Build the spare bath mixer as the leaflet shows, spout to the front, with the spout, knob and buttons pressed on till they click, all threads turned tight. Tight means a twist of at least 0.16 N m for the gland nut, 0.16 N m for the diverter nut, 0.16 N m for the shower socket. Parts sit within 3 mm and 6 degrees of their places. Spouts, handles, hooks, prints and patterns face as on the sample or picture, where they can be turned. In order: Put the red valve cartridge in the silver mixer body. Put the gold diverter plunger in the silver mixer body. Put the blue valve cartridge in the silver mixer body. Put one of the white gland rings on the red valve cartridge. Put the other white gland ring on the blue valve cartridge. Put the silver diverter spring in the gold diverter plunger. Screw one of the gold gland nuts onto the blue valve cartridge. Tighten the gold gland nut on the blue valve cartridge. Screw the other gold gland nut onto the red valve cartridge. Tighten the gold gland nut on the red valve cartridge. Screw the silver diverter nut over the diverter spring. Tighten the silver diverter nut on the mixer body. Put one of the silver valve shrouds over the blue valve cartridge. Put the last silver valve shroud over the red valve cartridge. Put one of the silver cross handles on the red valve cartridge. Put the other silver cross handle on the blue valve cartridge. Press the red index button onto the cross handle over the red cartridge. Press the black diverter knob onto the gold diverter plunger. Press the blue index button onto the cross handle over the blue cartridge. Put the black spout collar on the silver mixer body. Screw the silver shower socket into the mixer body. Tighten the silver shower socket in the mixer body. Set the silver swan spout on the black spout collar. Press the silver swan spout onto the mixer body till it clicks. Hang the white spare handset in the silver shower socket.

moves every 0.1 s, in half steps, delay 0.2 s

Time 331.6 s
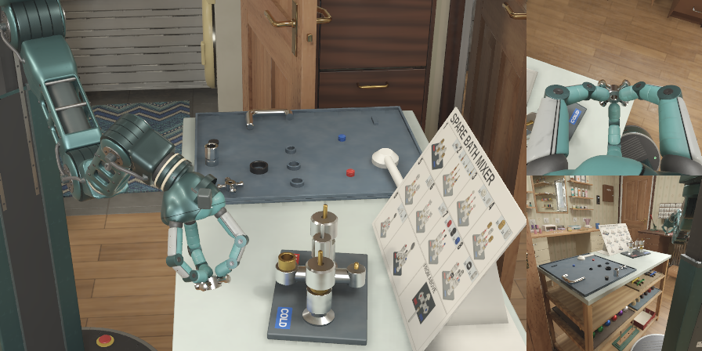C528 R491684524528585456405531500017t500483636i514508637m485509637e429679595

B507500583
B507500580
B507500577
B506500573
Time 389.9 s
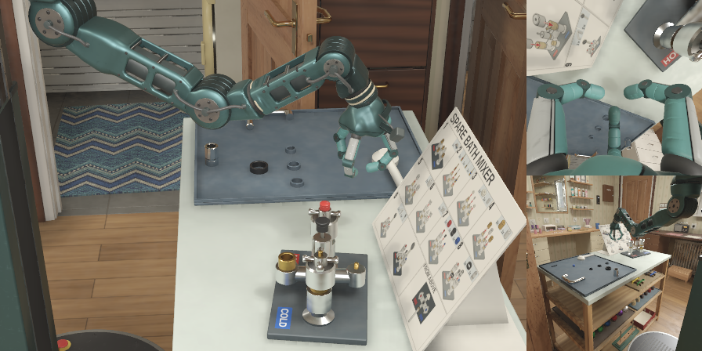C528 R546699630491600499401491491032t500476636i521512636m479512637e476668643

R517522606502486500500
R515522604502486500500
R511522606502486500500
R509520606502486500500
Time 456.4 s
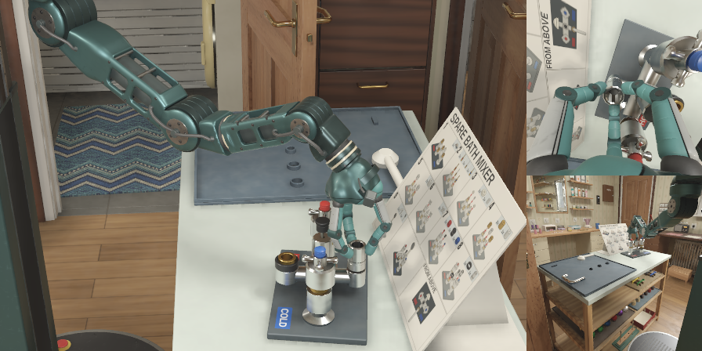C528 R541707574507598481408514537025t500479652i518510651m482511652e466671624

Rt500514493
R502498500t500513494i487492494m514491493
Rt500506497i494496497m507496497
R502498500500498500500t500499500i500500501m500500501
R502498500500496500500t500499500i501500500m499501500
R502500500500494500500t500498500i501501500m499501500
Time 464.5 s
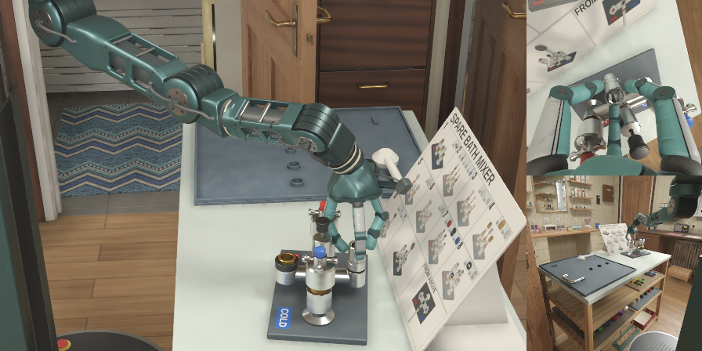C528 R541707574508598481415496448036t500473652i523513652m477513652e469651615

R500500500500502500500
R500500500500504500500t500505500i496498500m504498500
R500500500500508498500t500501500i496498500m504498500
R500500500502532494500t500503499i497498499m503498499
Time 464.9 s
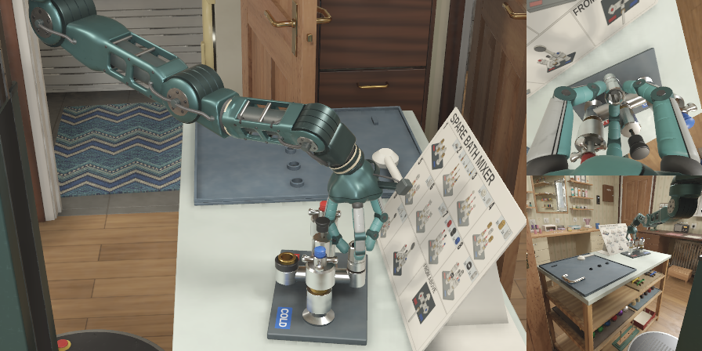C528 R541707574507598481414496449029t500478653i520512653m480511652e469652615

R498500500506560488500t500508496i490494495m510494495
R500502502505578484500t500513494i484491491m516491491
R500500502505582484500t500514493i483490490m517490490
R500500502505584484500i484491491
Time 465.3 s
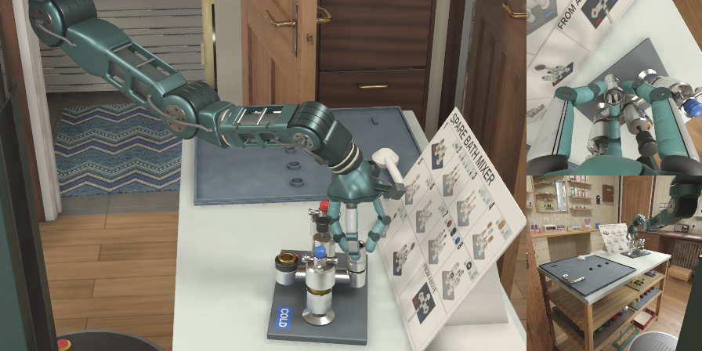C528 R541707574507598481403503477026t500478652i518511652m481511652e467660617

R500500502505582484500i485491492
R502498502504556488500m516490492
R502498502500522494500
hold
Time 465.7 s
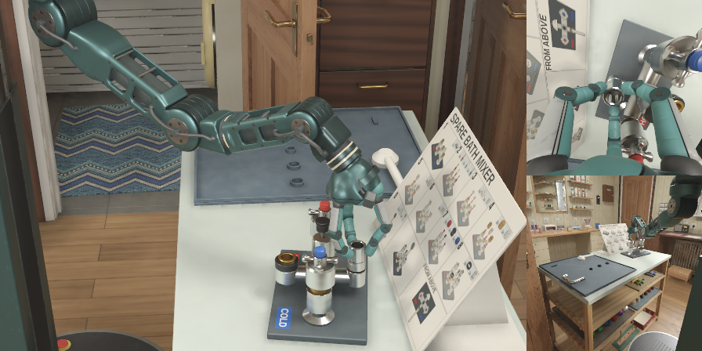C528 R541707574507598481408514538025t500479652i517510651m482511651e466670624

hold
Rt500508496i491495496m510494495
R502498502500498500500t500501499i498499499m502499499
Rt500499500i501500500m499500500
R500500502500490500500t500499500i501501500m499501500
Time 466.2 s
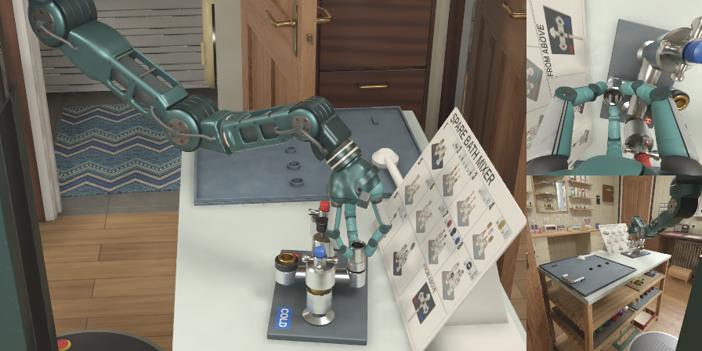C528 R541707574507598480409514539026t500478652i518510651m481511652e466670625

R500500502498462506500t500498500i501501500m499501500
R500502502494434514500t500498500i501501500m498501500
R500500500493420516500t500498500
R500500498495418516500t500499500i500500499
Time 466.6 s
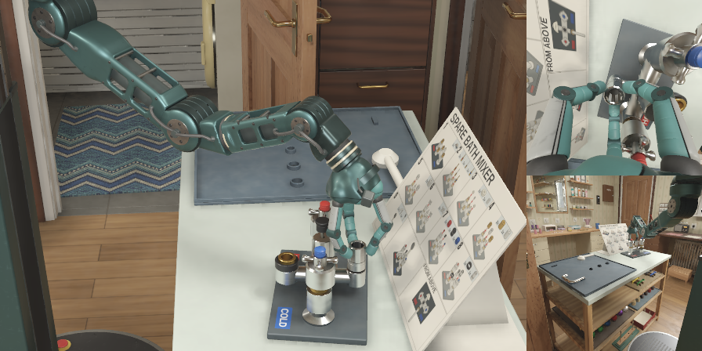C528 R541707574507598481403511521031t500476652i520512652m480512652e466669623

R500498498496424514500
R500498498496432512500
R500498500496446510500
R500498500498472504500
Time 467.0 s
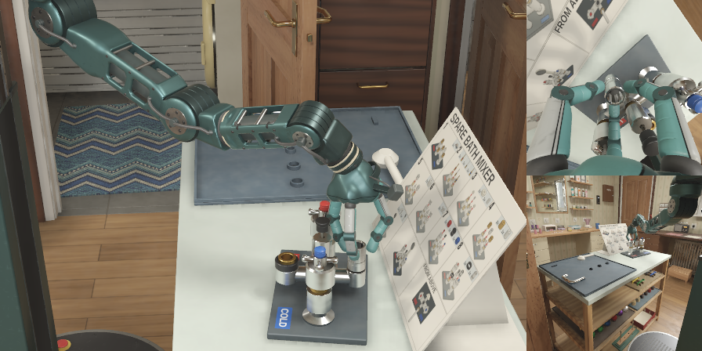C528 R541707574507598481407500464033t500475652i521512651m478513652e468657616

Rt500499500i501500501
hold
R500500500
Rt500505500i498499501m504498500
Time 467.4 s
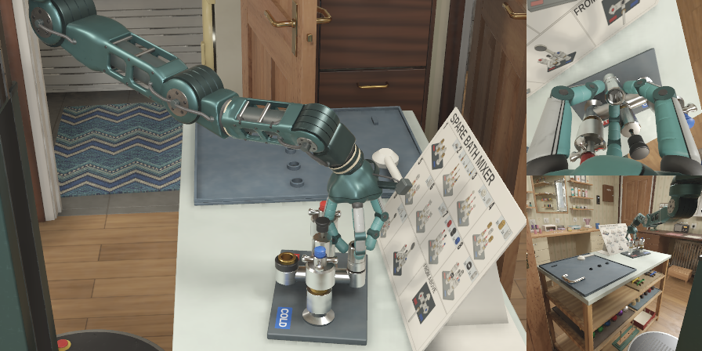C528 R541707574508598481415497448033t500474652i521512651m478513652e468652615

Rt500505500i497498500
R500500500500502500500t500505500i496498500
R500500500500504500500t500499500i496498500m499500500
R500500500500518498500t500504498i495497498m505497498
R500500500504548492500t500510496i489494495m512493495
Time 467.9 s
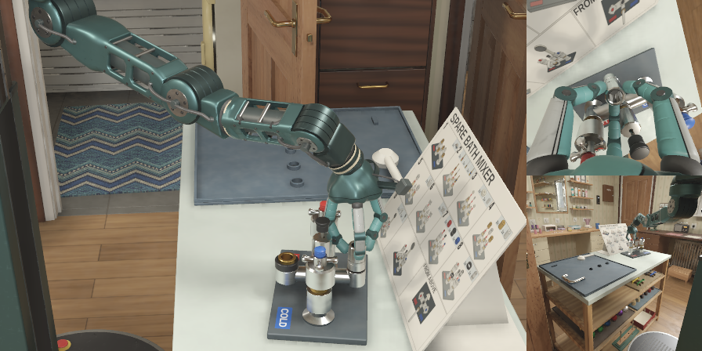C528 R541707574508598481414497449029t500478653i520511653m480511653e468652615

R500502502506572486500t500511496i489494494m513492494
R500500502505580484500
R500500502505582482500t500510496i489494495m513492494
R500500502505584482500t500512495i487493494m514492493
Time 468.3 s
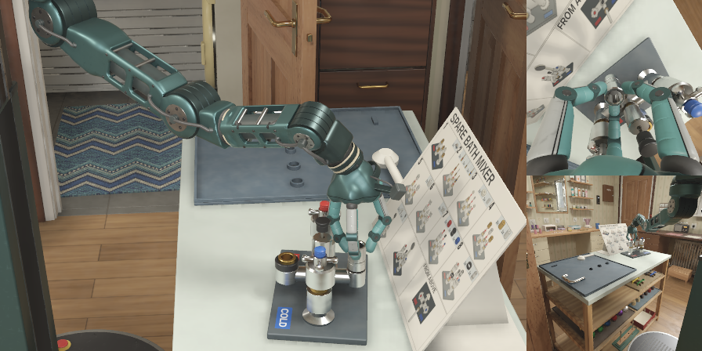C528 R541707574507598481401504485026t500478652i518511652m481511652e466665620

R500500502504572486500t500514494i486492493m516490492
R500500502502540492500t500514493i485491492m516490491
Rm516490491
hold
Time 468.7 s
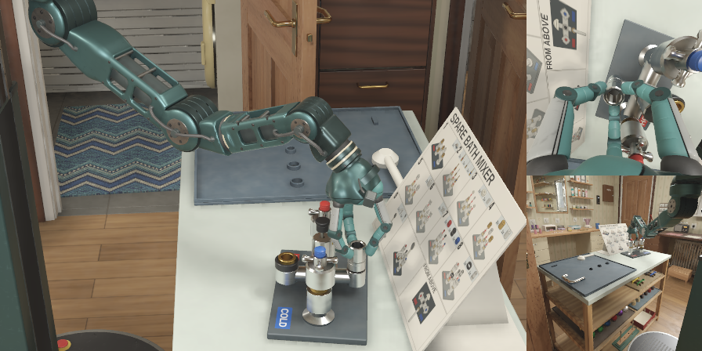C528 R541707574507598481407514535025t500478652i518510651m482511652e466670624

hold
Rt500509496i491495496m510494495
R500498502500498500500t500502499i498499499m502499499
R500500500500496500500t500499500i501500500m499500500
R500500500500490500500t500499500i501501500m499501500
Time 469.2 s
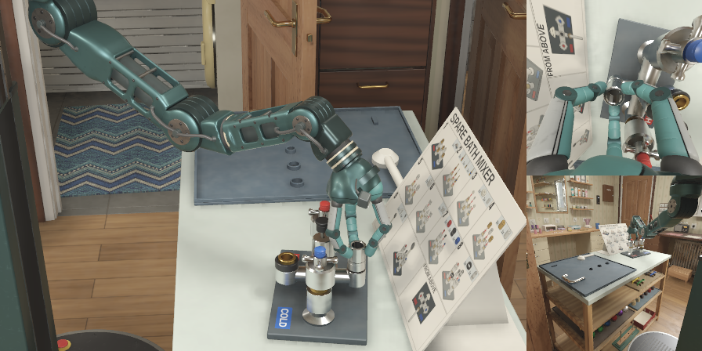C528 R541707574507598481409514540026t500478652i518510651m482511652e466671625

R500500500496464506500t500498500i501501500m499501500
R500500500494434514500t500498500i501501500m498501500
R500500500495420516500t500498500i501501500
R500498498494418514500
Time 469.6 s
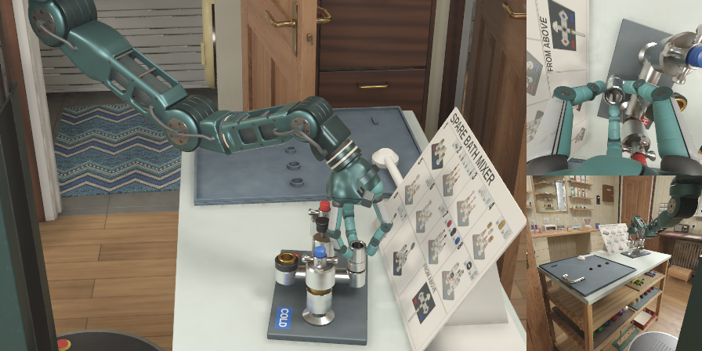C528 R541707574507598481405513528030t500476653i520512652m480511652e466670624

R500498500494422514500
R502498500494430512500i500500499
R500500500496448510500t500499500i501500500
R500500500498474506500m499500500
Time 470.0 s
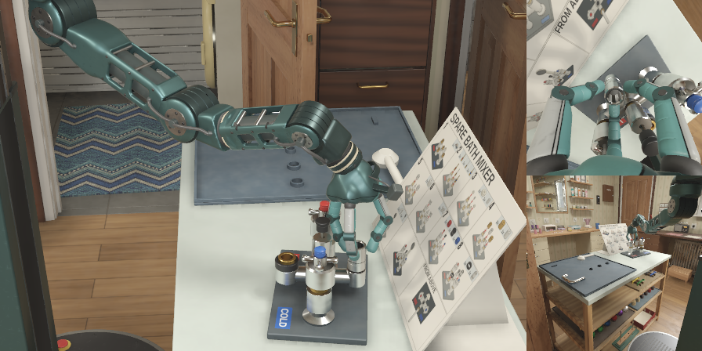C528 R541707574507598480407500464033t500474653i521512652m479512652e468657616

R500498500500492502500
Ri501501501m499501501
hold
Rt500506500i497498501m503498501
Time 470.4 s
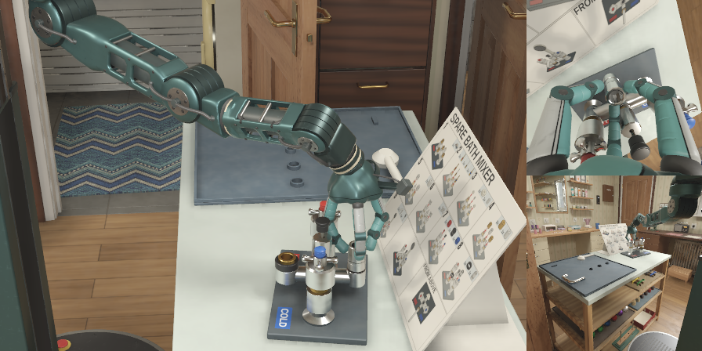C528 R541707574507598481415496448035t500473653i522513652m478513652e469651615

R500502498500502500500m504497500
R500502500500504498500t500506500i495497500m505497500
R500500500t500506500i495497500m501499500
R500500500502516498500t500503498i496498498m504498498
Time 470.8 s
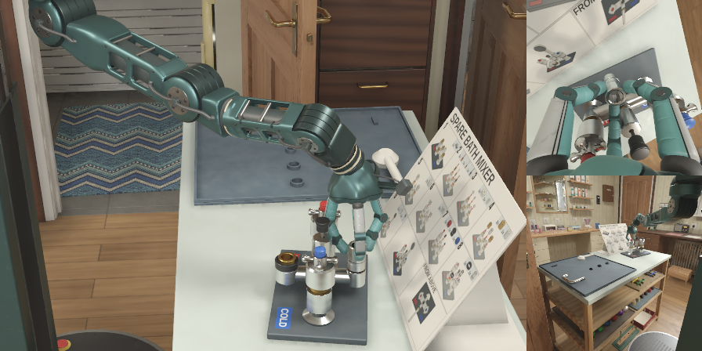C528 R541707574508598481414497449029t500478653i520511653m480512653e468652615

R500500498504546492500t500508496i490494495m510494495
R498502500504568486500t500511494i486492492m515492492
R498500500505580484500m514492493
R500498500505582484500t500511495i486492493
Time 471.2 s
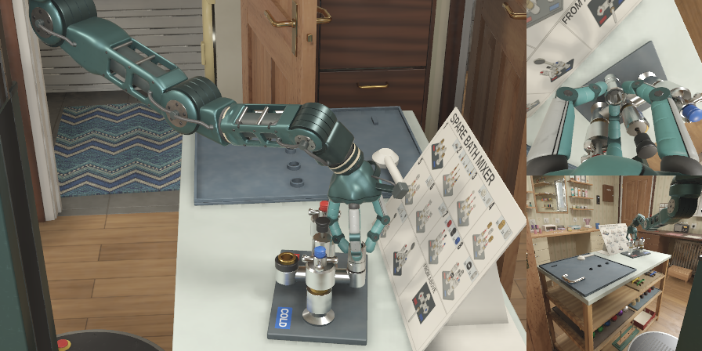C528 R541707574507598481403502476026t500479652i519511653m481511652e466663618

R500498500505584484500t500512495
R500498500505574484500m514492494
R500498500502544490500t500511495i488493494m512493494
R500498502500514496500
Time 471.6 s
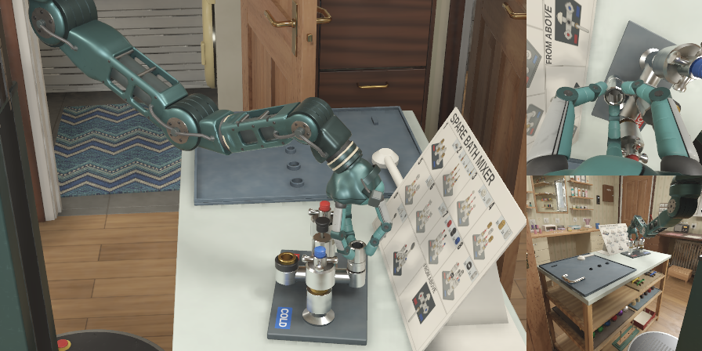C528 R541707574507598481407513534025t500479653i518510652m481511652e466670624

Rm513492494
Rt500513494i486491493m514491493
Rt500514493i484490492m516490492
Rt500515493i483490491m517490491
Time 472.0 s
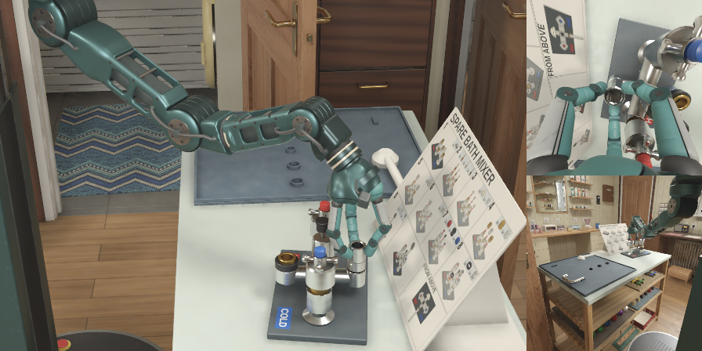C528 R541707574507598481409515540025t500480652i518510652m482511652e466671625

R498498502
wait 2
Rt500510496i489493495m511493495
R498498502500498500500t500502499i497498499m503498499
Rt500499500i501500500m499500500
R498498502498492502500t500499500i501501500m499501500
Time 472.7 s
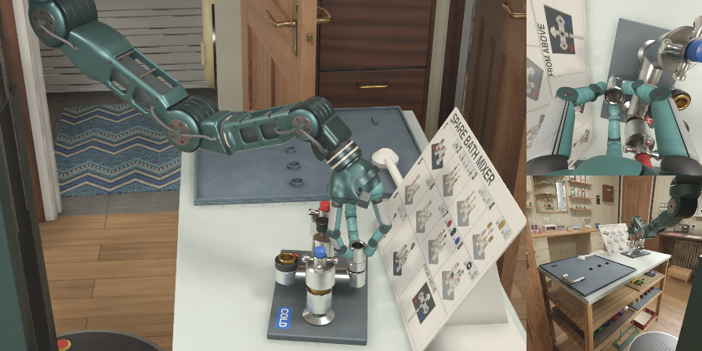C528 R541707574507598481409515539025t500479653i518511652m481511652e466671625

R498500502496462508500t500499500i501501500m498501500
R500500502496432512500t500498500i502501500m498501500
R500498500494420514500t500497499i503501499
R500498498495418516500
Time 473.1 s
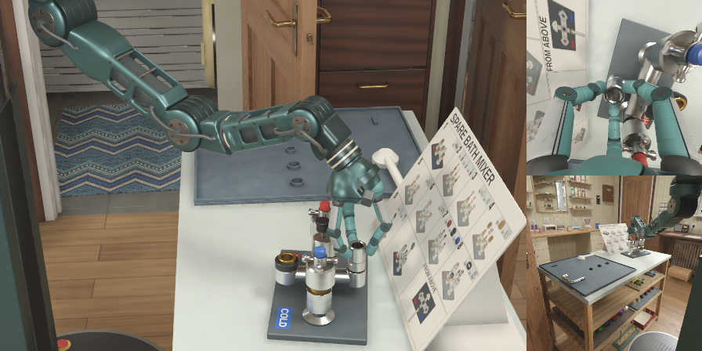C528 R541707574507598480403511521030t500477653i521512652m480512652e466669623

R502500498495416516500
R502498500494422514500t500499500
R500498500496450508500i500500501m499501500
R498498500
